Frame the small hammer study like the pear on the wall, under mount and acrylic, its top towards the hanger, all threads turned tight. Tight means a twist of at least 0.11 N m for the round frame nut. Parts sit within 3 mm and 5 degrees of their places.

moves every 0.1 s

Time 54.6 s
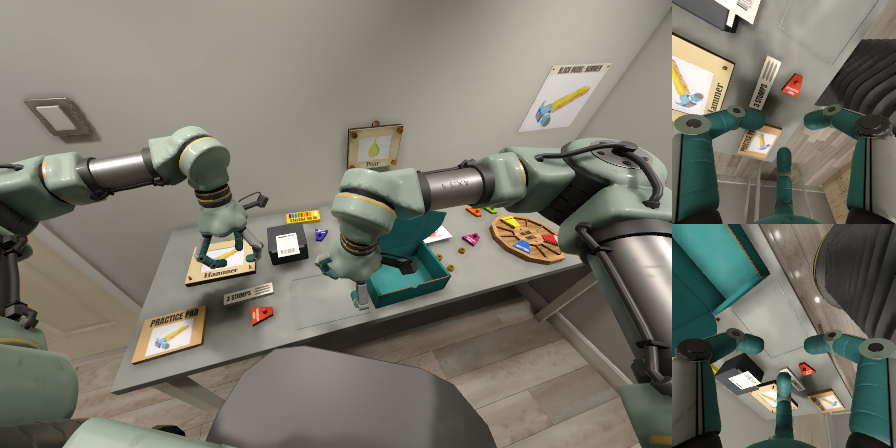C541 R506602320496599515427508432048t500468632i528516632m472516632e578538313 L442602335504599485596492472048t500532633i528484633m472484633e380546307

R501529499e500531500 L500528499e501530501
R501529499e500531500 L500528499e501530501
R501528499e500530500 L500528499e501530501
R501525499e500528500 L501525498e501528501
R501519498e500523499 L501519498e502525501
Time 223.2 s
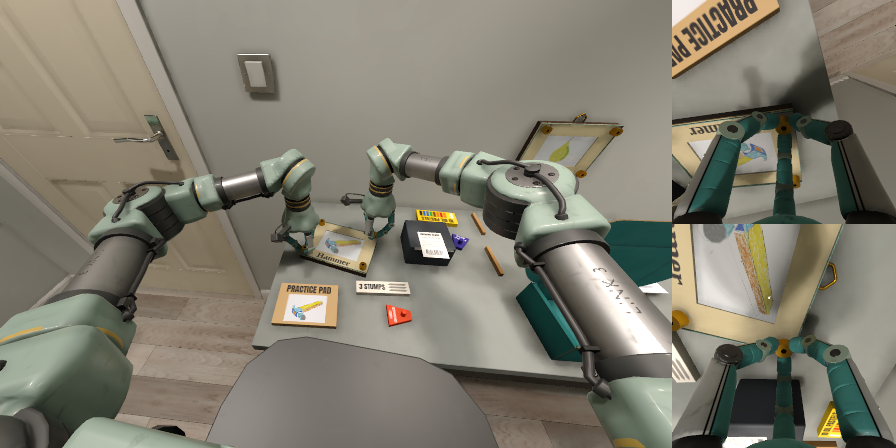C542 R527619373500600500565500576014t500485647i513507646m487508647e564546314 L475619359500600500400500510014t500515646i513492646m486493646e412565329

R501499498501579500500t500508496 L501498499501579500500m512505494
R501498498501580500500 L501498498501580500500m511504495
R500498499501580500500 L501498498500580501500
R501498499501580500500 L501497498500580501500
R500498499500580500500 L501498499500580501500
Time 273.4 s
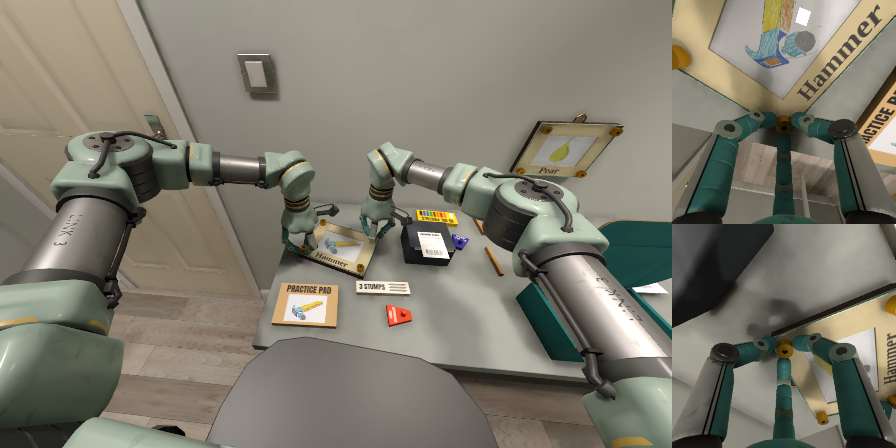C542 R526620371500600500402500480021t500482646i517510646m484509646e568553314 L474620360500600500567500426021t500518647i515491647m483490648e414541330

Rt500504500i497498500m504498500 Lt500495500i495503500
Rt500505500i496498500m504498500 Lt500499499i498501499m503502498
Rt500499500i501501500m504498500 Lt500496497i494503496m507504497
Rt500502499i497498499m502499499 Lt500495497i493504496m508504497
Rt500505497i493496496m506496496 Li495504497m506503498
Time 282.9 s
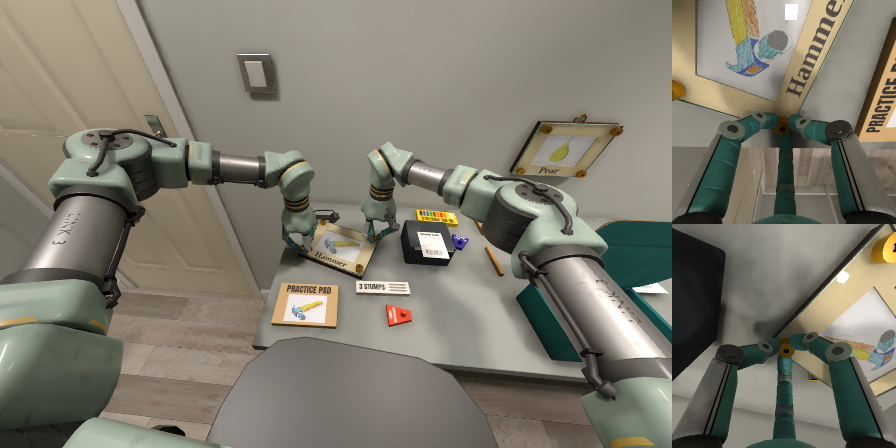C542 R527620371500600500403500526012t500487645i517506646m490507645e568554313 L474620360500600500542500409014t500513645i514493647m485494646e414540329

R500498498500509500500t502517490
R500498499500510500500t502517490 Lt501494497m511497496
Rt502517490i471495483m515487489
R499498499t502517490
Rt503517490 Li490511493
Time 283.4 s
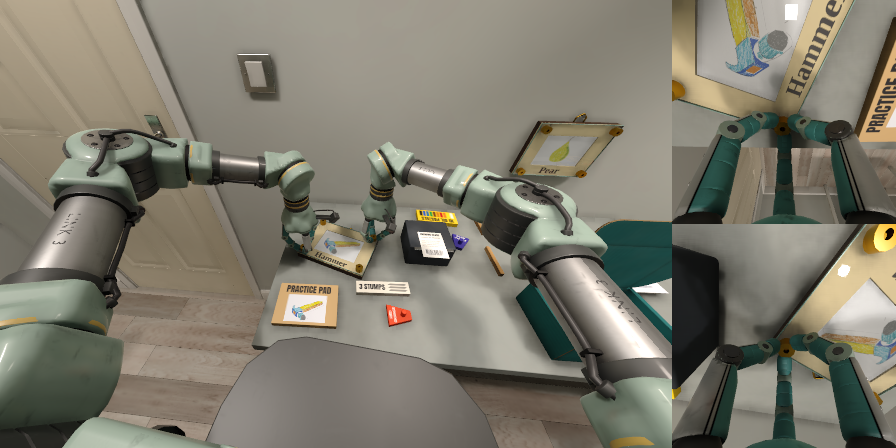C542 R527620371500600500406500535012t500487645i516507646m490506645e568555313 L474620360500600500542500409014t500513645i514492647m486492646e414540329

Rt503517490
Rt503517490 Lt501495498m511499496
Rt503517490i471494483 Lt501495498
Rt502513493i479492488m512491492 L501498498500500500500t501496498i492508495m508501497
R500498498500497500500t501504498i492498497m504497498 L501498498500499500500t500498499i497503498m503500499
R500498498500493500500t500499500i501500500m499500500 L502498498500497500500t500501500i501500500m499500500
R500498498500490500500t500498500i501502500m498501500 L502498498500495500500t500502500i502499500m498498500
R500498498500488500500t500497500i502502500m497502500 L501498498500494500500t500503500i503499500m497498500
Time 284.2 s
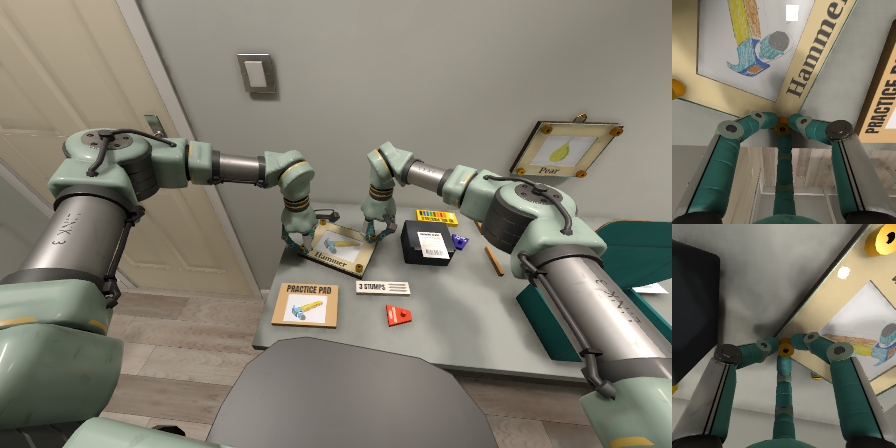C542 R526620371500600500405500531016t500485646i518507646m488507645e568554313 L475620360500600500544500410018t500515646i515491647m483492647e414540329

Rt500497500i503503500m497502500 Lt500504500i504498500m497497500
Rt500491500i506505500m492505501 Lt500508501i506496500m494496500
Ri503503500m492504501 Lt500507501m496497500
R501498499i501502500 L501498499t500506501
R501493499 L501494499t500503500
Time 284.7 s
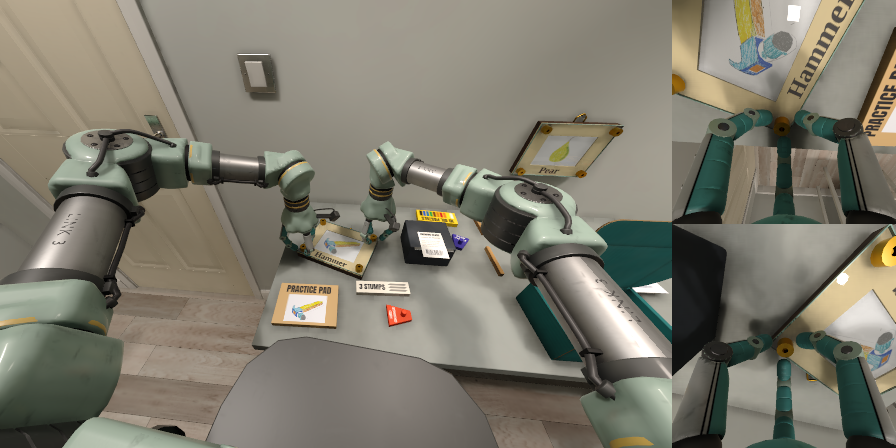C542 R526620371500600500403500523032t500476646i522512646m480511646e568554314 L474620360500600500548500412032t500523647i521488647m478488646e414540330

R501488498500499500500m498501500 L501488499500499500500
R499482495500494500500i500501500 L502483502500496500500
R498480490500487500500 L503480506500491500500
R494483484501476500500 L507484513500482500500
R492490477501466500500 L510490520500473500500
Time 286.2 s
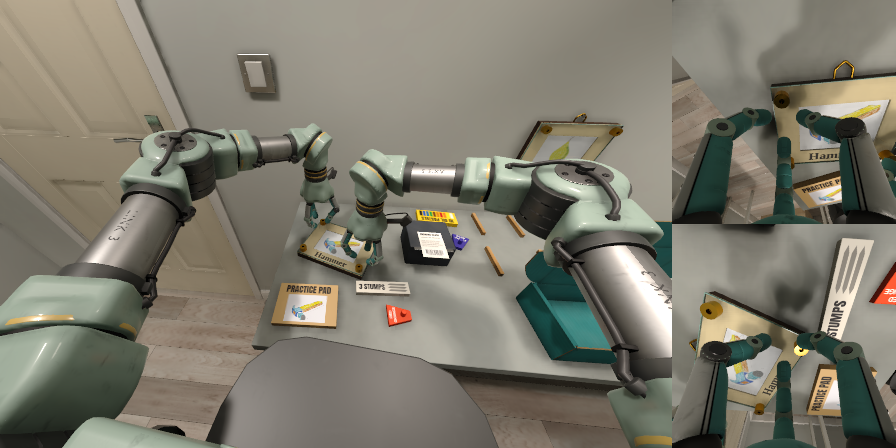C542 R516614348500600500450500413034t500475646i522513646m478512646e575544311 L485614383500600500600500498034t500525646i521487647m478488646e435543335

R493499482500473500500 L508499515501478500500
R495499486500480500500 L506499510501484500500
R497499491500487500500 L503499506500490500500
hold
hold
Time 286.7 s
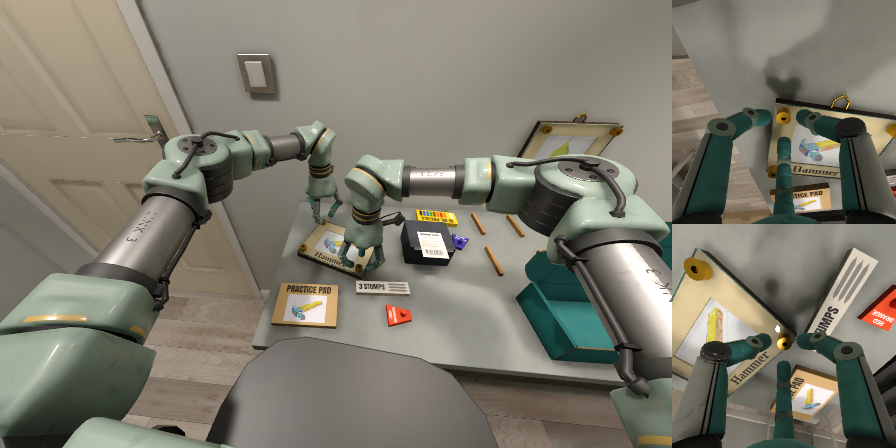C542 R513614342500600500481500402034t500475646i522513646m478512646e575543311 L487614389500600500597500524034t500525646i521487647m478488646e441545335

hold
R500499499
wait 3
R500502499i499499500m501500500 L500501498t500498500i497502499m502501500
R499505498t500504499i494497498m506497498 L500504498t500495498i493505497m507504497
R498509498t500500501i499499500m501500500 L500509497t500499499i498502499m502501499
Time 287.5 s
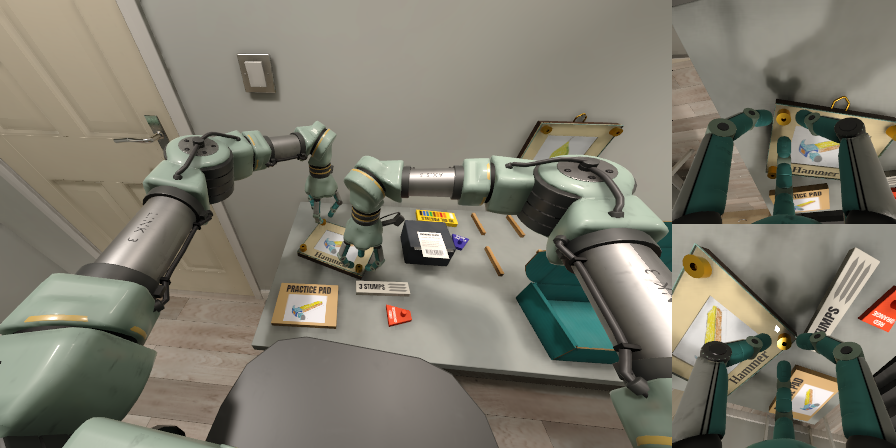C542 R513615342500600500482500402032t500475646i521512646m479512646e575543311 L487615389500600500597500524030t500523646i519489646m480489646e441545335

R498512498t500503499i495497498m504497498 L500511498t500496499i495503498m505503498
R499512498t500499501i501500501m499500501 L500511498t500502502i503498502m498499502
R500511499t500503499i496498499m504498499 L500510498t500501501
R500507499t500500501i500500501m499501501 L500507498
Rt500504498i495497498m504498498
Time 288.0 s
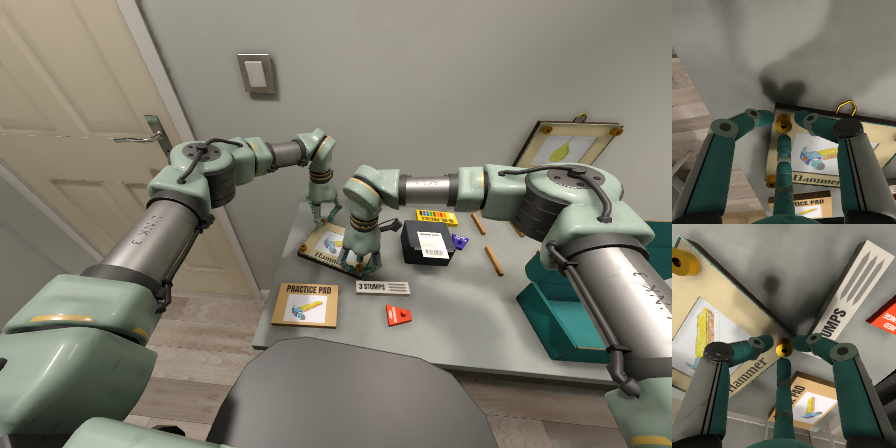C542 R513619342500600500481500402025t500478646i517510645m483510645e575546312 L487619388500600500597500524029t500523646i519489647m481489647e441548335

Rt500499500i503502501m497502501
Rt500499500
hold
Rt500499501
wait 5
Rt500505500i497498500m503498500 Lt500496500i495503500m505502500
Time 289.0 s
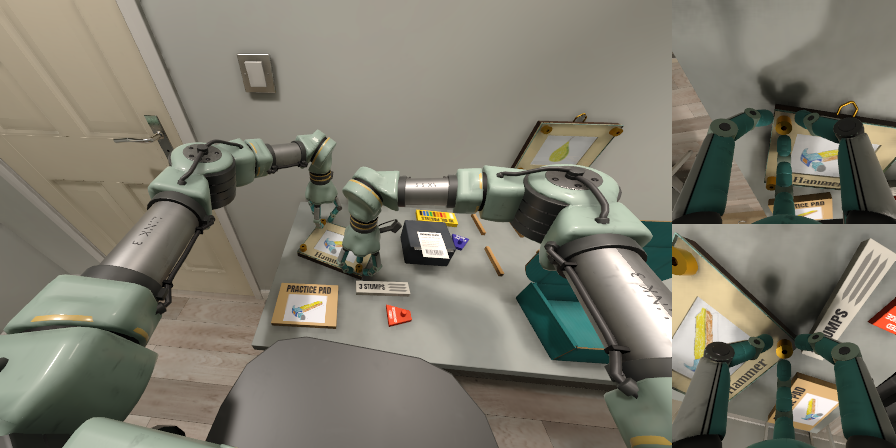C542 R512620342500600500482500402030t500477646i520512646m480512646e574546312 L487620389500600500597500524029t500523646i520489647m480489647e441548335

L500499498
Rt500505500i496498500 Lt500496501i495503500m505503500
Rt500505500i496498500m503498500 Lt500496500i494503499m505503499
Rt500505500i496498500m503498500 Lt500495500i495503500m505503500
Rt500505500i496498500m503498500 Lt500494500i499501500m501500500
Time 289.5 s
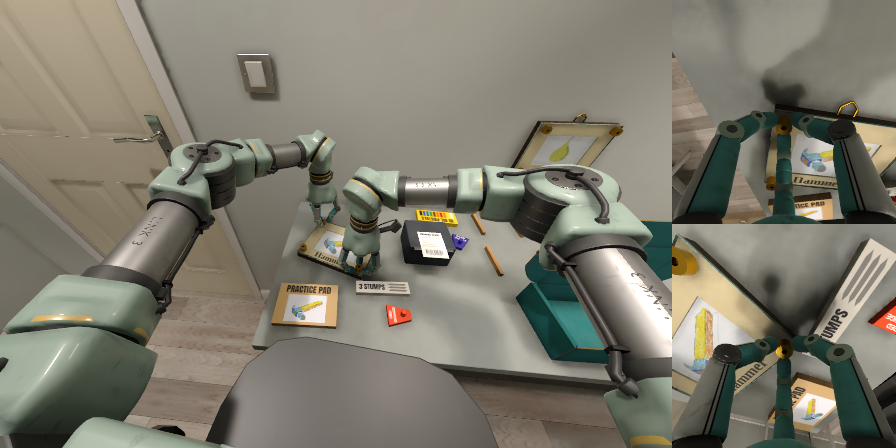C542 R512620342500600500482500402019t500484647i515509646m484509646e574546312 L487620388500600500597500524017t500517647i514492647m486492647e441548335

Rt500499500i501500500m504498500 Lt500497500
Ri501500500 L500499498t500497498i494503497m506503497
Rm501499500 Lt500495496i489506494m510506494
Rt500506498i495497498m503498498 Lt500492495i486508492m513508492
Rt500508497i492496497m505497497 Li487507493m512507493
Rt500507498i493496498m504498498 Lm511507494
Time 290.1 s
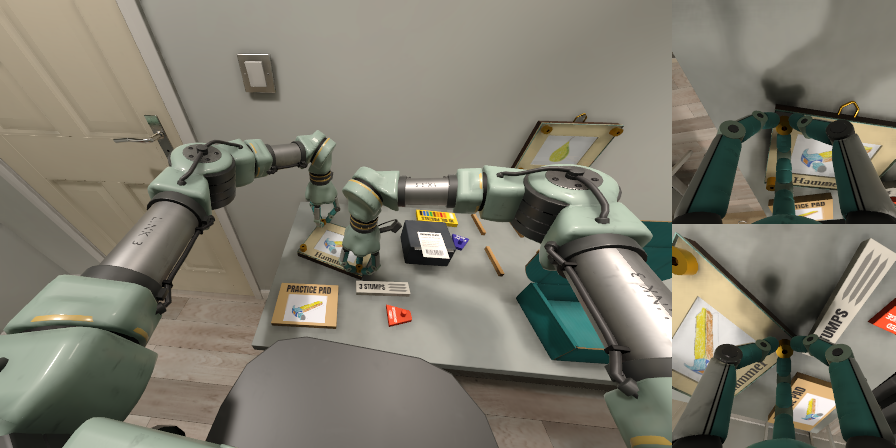C542 R513620342500600500482500402015t500485647i514508647m487508646e574546312 L487620388500600500597500524014t500515646i513493647m487492646e441548335

Rt500506498i493496497m505497498 Li487505494
R500499498t500507498i492496497m506497497
Rt500507497i492495496m507496496
hold
Ri491495495
Rt500508496
Rm507496496
Rm508496496
hold
R500499499500502500500t500512494i485492492m513492493
R500499499500507500500t500517491i479489487m519489488
R500499499500511500500t500518490i479488486m520488487
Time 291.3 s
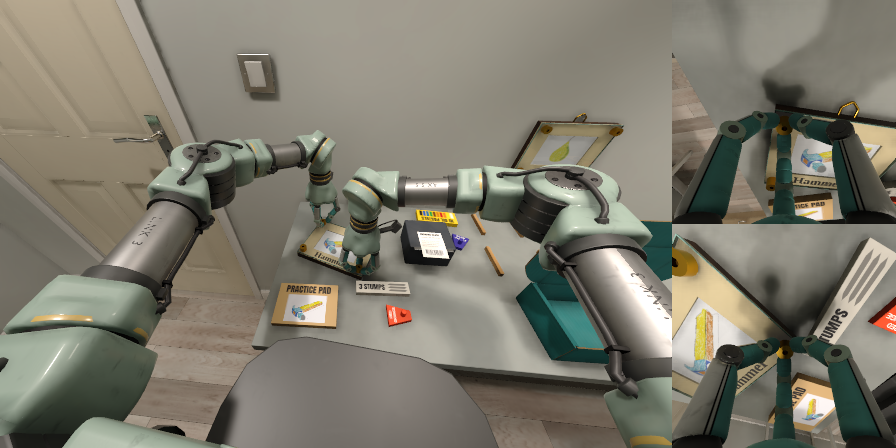C542 R512620342500600500480500402013t500486646i513508646m487507646e574547312 L487620388500600500597500524014t500515646i513493647m487492646e441548335

R500498498500514501500i478488486
R500498498500515501500m520488487
R500498499500515500500t500518490i477489485m521487486
R501498499500513500500
R501498499500509500500i476490485m521485485
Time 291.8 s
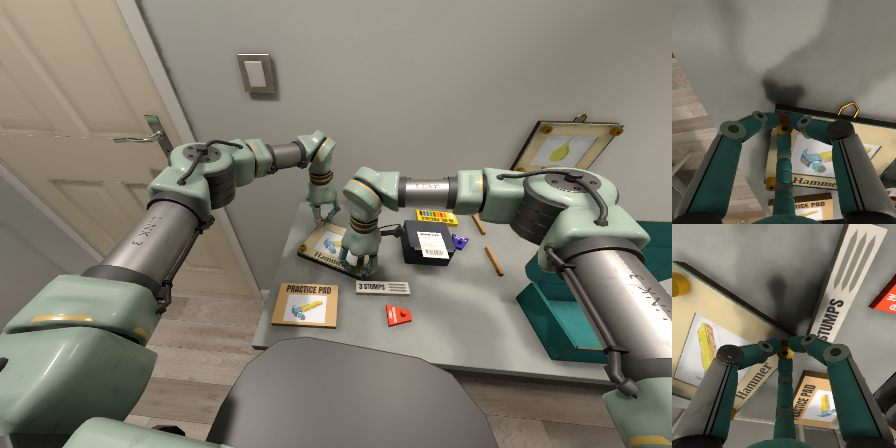C542 R512620342500600500463500407012t500487646i514506646m488509645e575548312 L487620388500600500597500524014t500515646i513493647m487492646e441548335

hold
Ri475491484m520484485
hold
Li487504494
Ri474492485m520483485
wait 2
Ri474493484m519483485
hold
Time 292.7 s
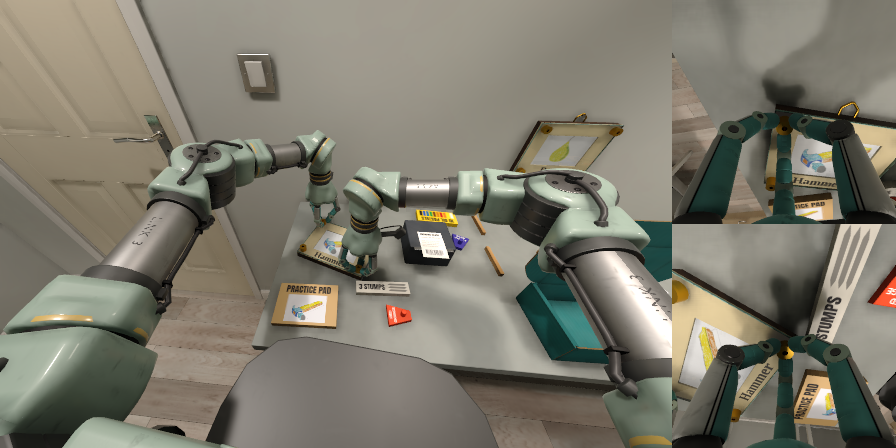C542 R512620342500600500459500409012t500487646i514506646m488509646e575548312 L487620388500600500597500524014t500515646i513493647m487492646e441548335

Ri473494484
hold
Rm519482485
hold
R500498499
R500498499500501500500
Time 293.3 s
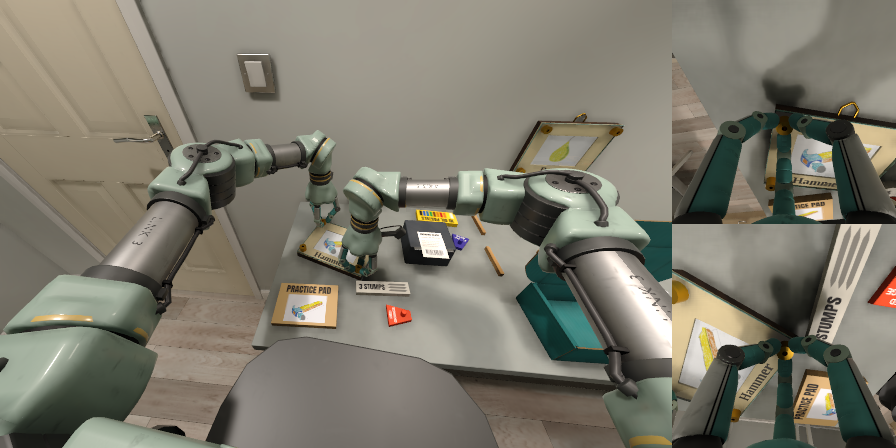C542 R513620342500600500459500409012t500488646i513507646m487509646e575548311 L487620388500600500597500524014t500515646i513493647m487492646e441548335

R500498499500505500500i474494485
R500498499500508500500
R500498499500508500500
hold
hold
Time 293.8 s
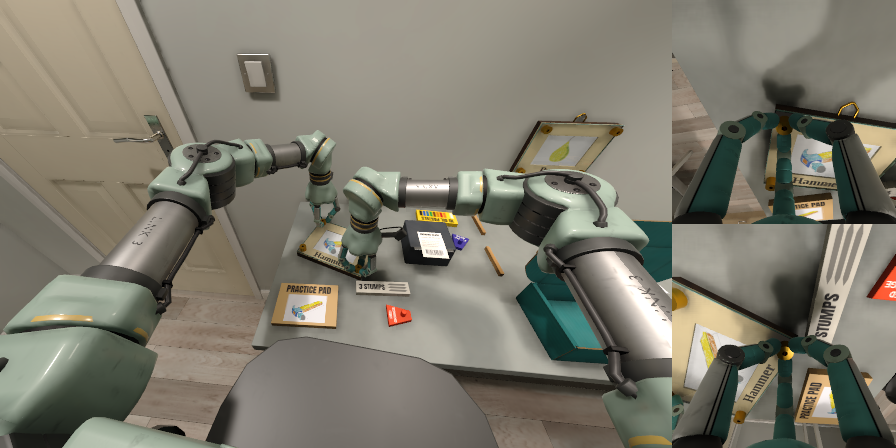C542 R512620342500600500453500412012t500488646i513507646m487509646e575548312 L487620388500600500597500524014t500515646i513493647m487492646e441548335

Ri474495485
R500498499501501500500
hold
hold
Ri474495485m519481485
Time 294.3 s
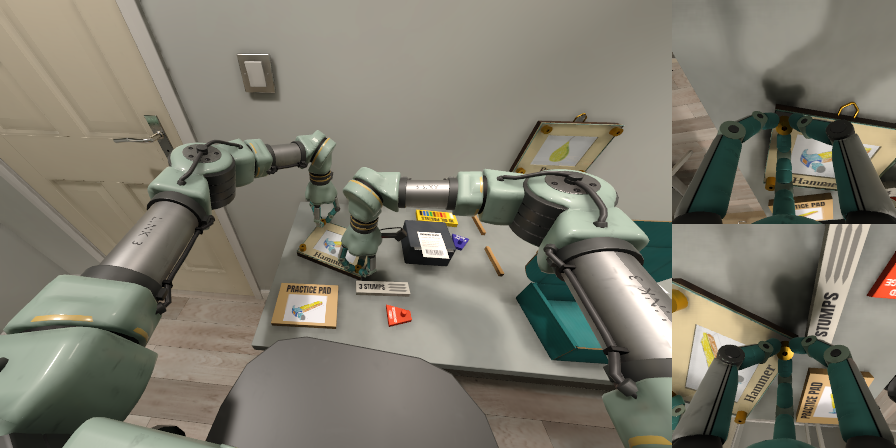C542 R512620342500600500452500412013t500488646i513508646m487509646e575548312 L487620388500600500597500524014t500515646i513493647m487492646e441548335

R501498500500501500500
R501498500500505500500
R501498499500508500500
R500498499500508500500
R500498499500506500500
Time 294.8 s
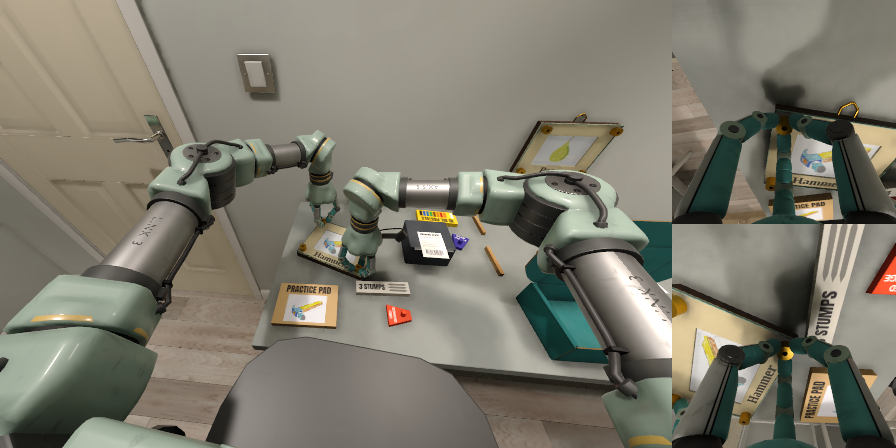C542 R513620342500600500449500414013t500488646i512508646m487509646e575549311 L487620388500600500597500524014t500515646i513493647m487492646e441548335

hold
hold
hold
R500498499500494500500t499515492i476497487m517482486
R500498499500488500500t499513494i479498490m514483489
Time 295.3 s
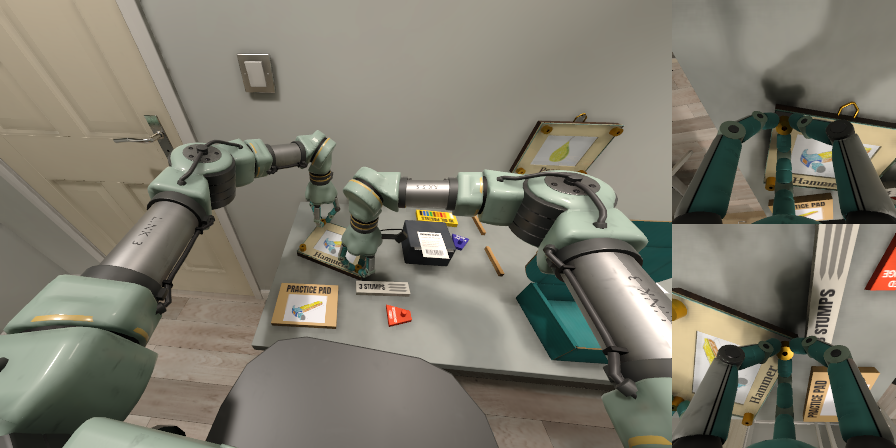C542 R512620342500600500446500416013t500488646i512509646m487509646e575549312 L487620388500600500597500524014t500515646i513493647m487492646e441548335

R500498499500488500500t499511495i482498492m512485491 Li486504493m512506494
Rt499510495i485498493m512486492
Rt499510495i492492495m511488493
Rt499510495i496490496m510489493
Rt499510495i497490497
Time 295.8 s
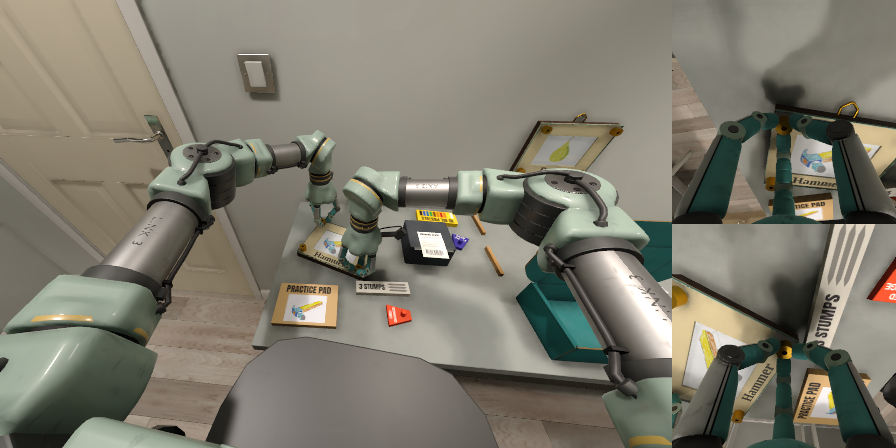C542 R512620342500600500456500410014t500486647i508513645m486508646e575548312 L487620388500600500597500524014t500515646i513492647m487492646e441548335

Rt499509495i498490497m509490494
Rt499509495m509491494 Lt500491496i484506491m514508493
Rt499509495i498490497m510491493 L500498498500504500500t500485492i477510485m521512487
Rt499510495m511491493 L500498498501509500500t500483491i474512483m524514484
Rt499510496i498490497 L500498498501513500500i474512483
Rt499510496i498490497m510492494 L500498498501515500500t500483491
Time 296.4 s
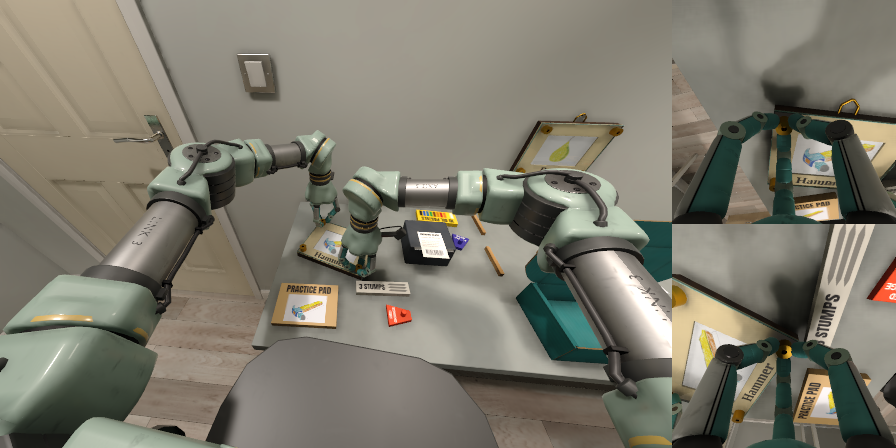C542 R512620342500600500455500410014t500485646i509512645m487507645e575548312 L487620388500600500598500520013t500514646i512493646m487492646e441548335

L500498498500515500500
Rt499510495i498489497 L500498497500515500500m525512484
L501498497500511500500
hold
Rt499510495i498488497m509493495 Li477514484
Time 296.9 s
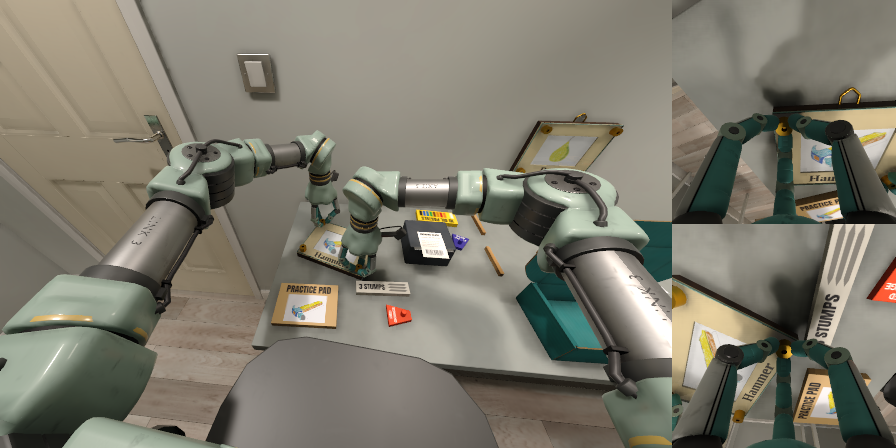C542 R512620342500600500455500411013t500485647i510511646m487507645e575548312 L487620389500600501600500502013t500514646i510491646m486494647e441548335

hold
L501498498500501500500i478515484m527510483
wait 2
Rt499510495i498488496m509494495
L500498497500501500500
L500498497500503500500
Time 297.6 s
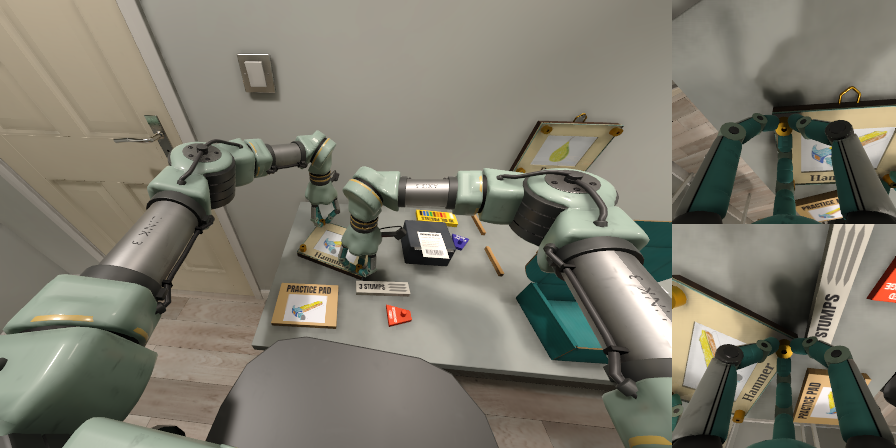C542 R512620342500600500455500411014t500485647i512510646m487507646e575548312 L487620389500600500600500501013t500514646i511491646m486494647e441548335

L500498497500506500500i478516484m527509483
Rt499510495i493495496 L500498498500509500500
Rt499507497i494502499m505493497 L500498498500510500500
Rt499507497 L500498498500508500500
Rt499507497i494502499m506492496
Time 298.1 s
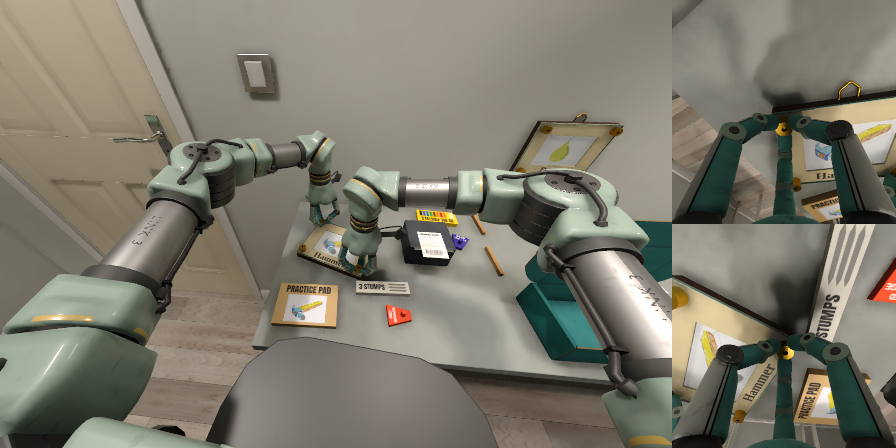C542 R512620342500600500455500410014t500487646i515504646m486509646e575548312 L487620388500600500600500492013t500514646i511492646m486493647e441548335

Rt499506497i494502498m507491495 Lt499484491i479515484m528509483
hold
hold
Ri493502499m506491496 L500498498501505500500
L500498498501508500500
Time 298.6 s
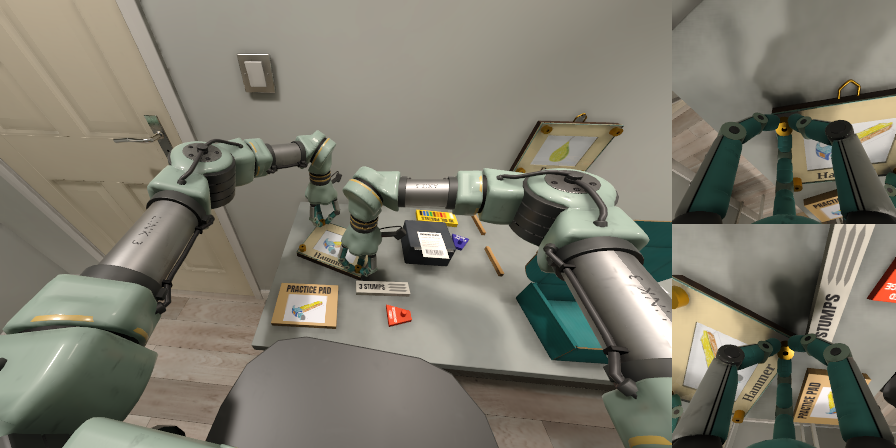C542 R512620342500600500456500410014t500487646i515506646m486509646e575548312 L487620388500600500599500490013t500514646i511492646m486493647e441548335

L500498498500509500500t499484491i479516484m529508482
L500498498500506500500
Rt499506498i492501497m508491495
Rt499507497i490500496m510490494
Rt499507497i489500495m510490493
Rt499507497m509490494
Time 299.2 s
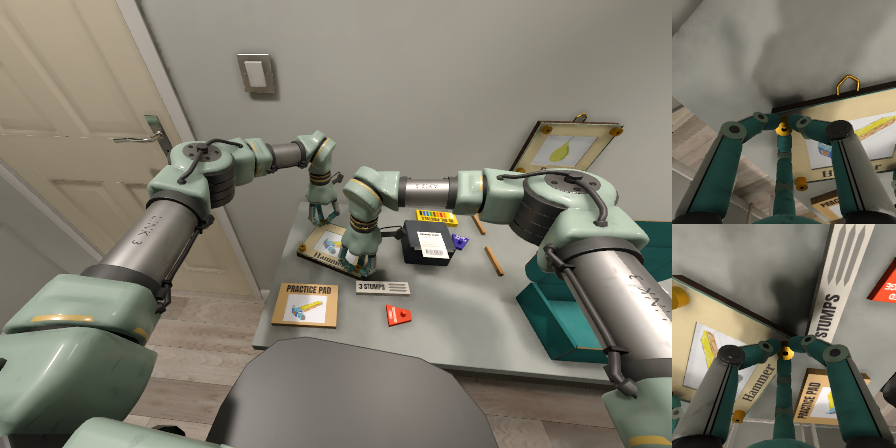C542 R512620342500600500456500410014t500487646i514507647m486509646e575548312 L487620388500600500598500483013t500514646i511493646m486493647e441547335

Rt499507497 L500498498500500500500t499485492i480513486m527507484
Rt499507497 L500498498500496500500t499488494i483511489m524505487
R501498499 L500498498500491500500t499490495i485510491m523503488
R503498500501499500500 L500498498500490500500t499491496i487509492m521503490
R505498502501497500500t499506497i490501496m510490494 L500498498500491500500t499492496i488509492m520503490
R509498504501495500500 L500498498500492500500t499492496i488508493m518504491
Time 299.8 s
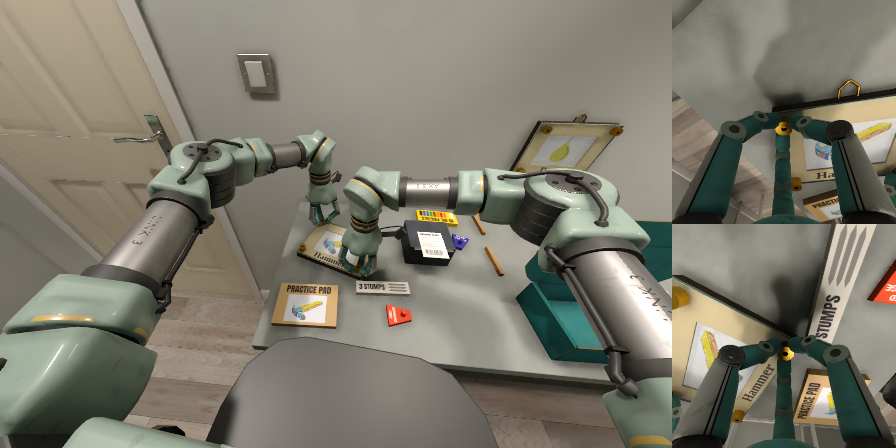C542 R513620342500600500456500410013t500488646i513507646m485509646e575548311 L487620388500600500600500490013t500514646i512494646m487491647e441548335

R513498507500493500500 L499498497500492500500t499493496i488507493m516504491
R517498509500491500500 L499498497500491500500t499493497i488506494m516505492
R519498511500489500500 L499498496500490500500t499493497m515505492
R519498512500488500500 L500498496500489500500t499493497
R519498512500488500500 L500498496501488500500
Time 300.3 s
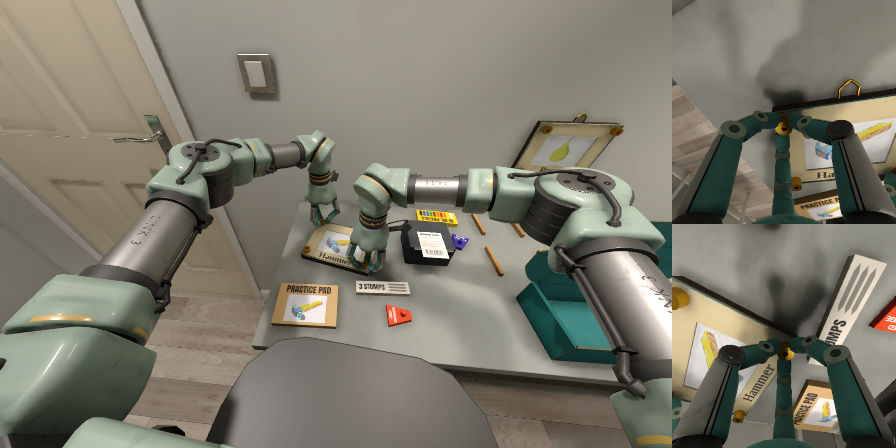C542 R518620345500600500467500405014t500488646i513508646m485509646e578547310 L487620388500600500600500503014t500515646i513494647m488491646e441548335

R518498512500489500500 L500498496500489500500t499493497i489505494m514505493
R515498510500491500500 L500498495500490500500t499493497
R512498508501493500500 L500498496500493500500t499493497
R509499506501495500500 L500498496500495500500t499493497m514506493
hold
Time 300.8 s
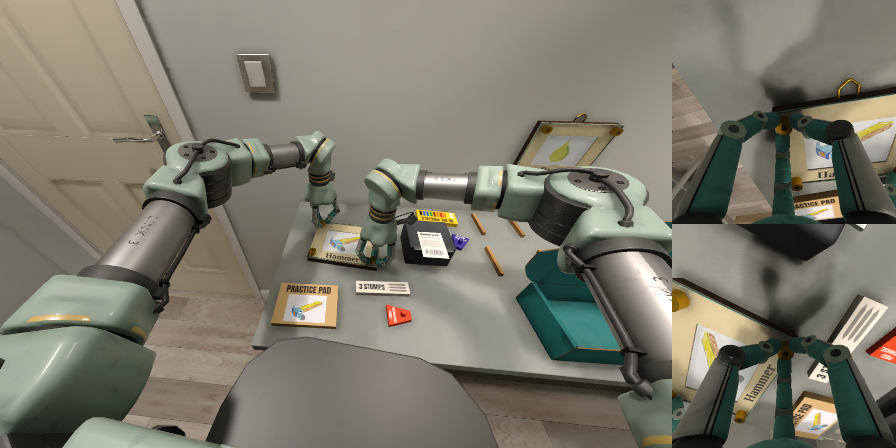C543 R524620349500600500479500402014t500488646i513508646m485509646e581546309 L487620387500600500599500516014t500515646i513494647m488491646e440547335

hold
Lt499493497i489504495m514506493
hold
R501498499500500500500
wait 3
R500498499500499500500t499503498i494500497m507494496 L500498498500499500500t499496498i493503497m508504496
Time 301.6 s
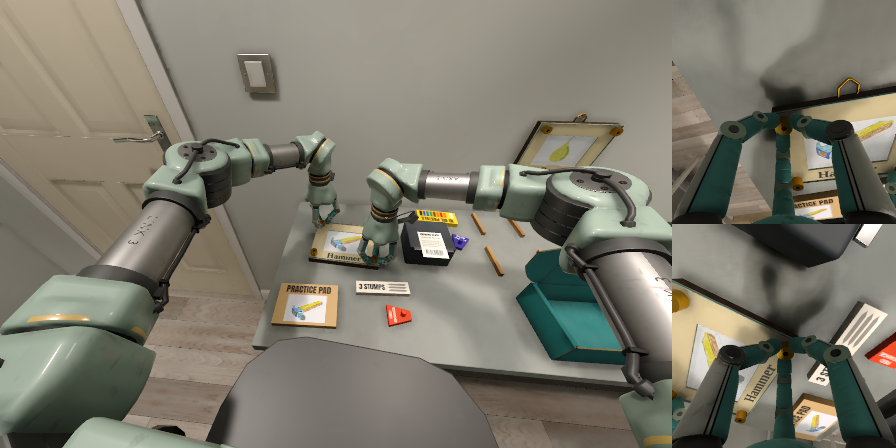C542 R525620350500600500481500402014t500488646i513508646m485509647e581546309 L487620387500600500599500517014t500515646i513493647m487491647e440547335

R500498499500498500500t500501500i499500500m501499500 L500498498500498500500t500499500i499500500m501501500
R500498499500497500500t500499500i501501500m499501500 L500498498500497500500t500501500i501499500m499499500
R500498499500497500500t500497500i502501500m498501500 L500498498500496500500t500503500i502499500m498499500
Rt500496500i503502500m497501500 Lt500504499i503498499m497498499
R500498499t500492500i505503500m495502500 L500498498t500506500i506496500m495497500
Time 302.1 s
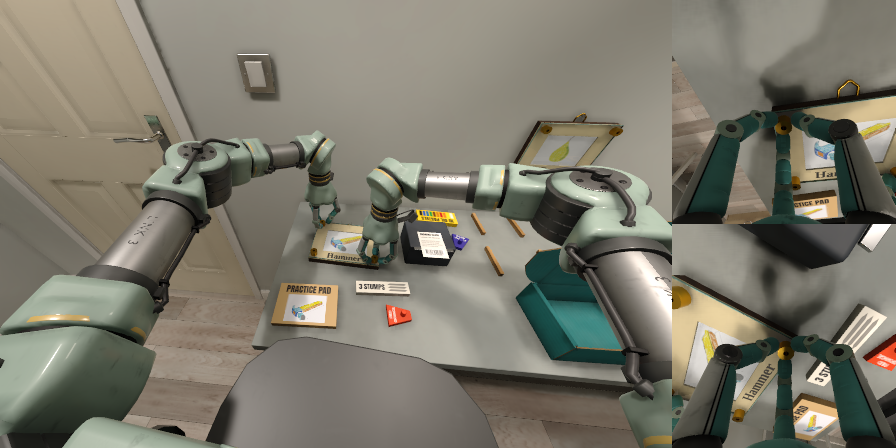C542 R525619350500600500484500401020t500484646i516509646m483511647e581546310 L487620387500600500598500521021t500519646i515492647m484490647e440547335

R500494498t500484500i512507500m488506499 L500492498t500514500i513492499m488494499
R500487498t500484500i512507500m489506500 L500485498t500513501i513492500m488494500
R500478498m492504500 L499475498
R501470497 L496467496t500504500i504497500
R504463492 L488460489
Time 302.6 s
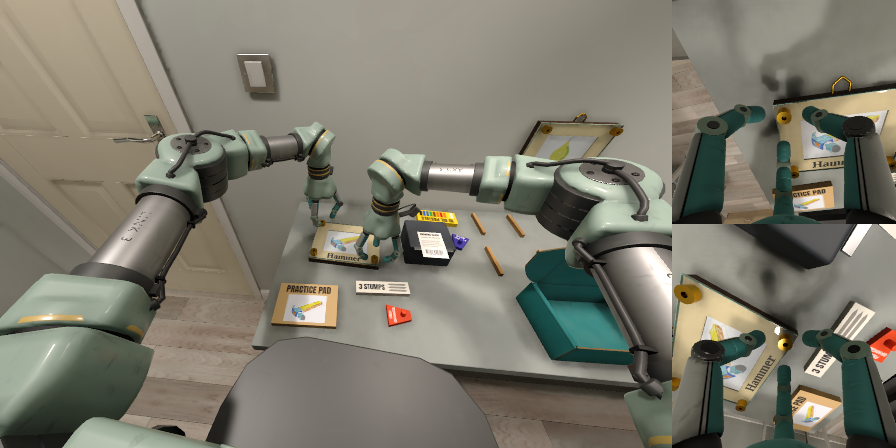C542 R525613350500600500484500401049t500467646i528516647m472516647e581543309 L486613387500600500598500521049t500533647i528483647m472484647e439544335

R508459485 L478457481
R513456474 L468457472
R516457466 L461459466
R518459462 L458462463
R519463463 L459466464
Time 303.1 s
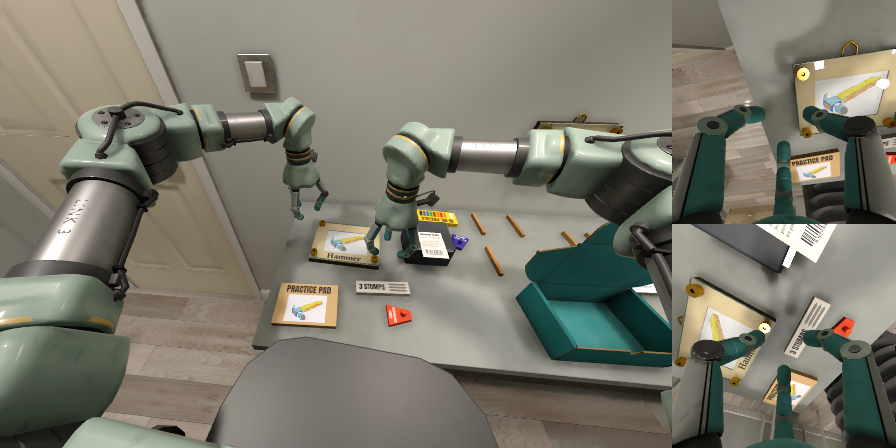C542 R529598340500600501484500401050t500467646i528517647m472516647e589533304 L474598377500600501598499521050t500533647i528483646m472483647e423533331

R517468467 L463470468
R515473472 L469475473
R511480478 L476480479
R509484484 L482485484
R505490489 L489490490
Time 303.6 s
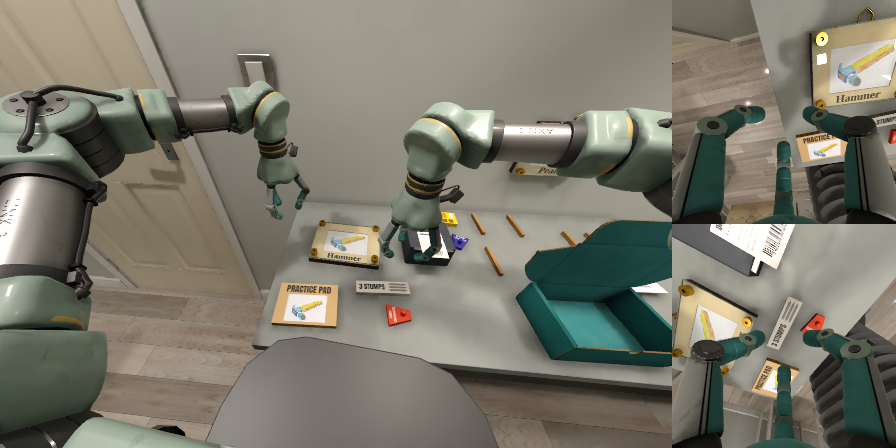C542 R534590331500600500484500401050t500467646i528517647m472516647e596526298 L464590369500600500598499521050t500533647i528483646m472483647e409527325

hold
hold
hold
hold
hold
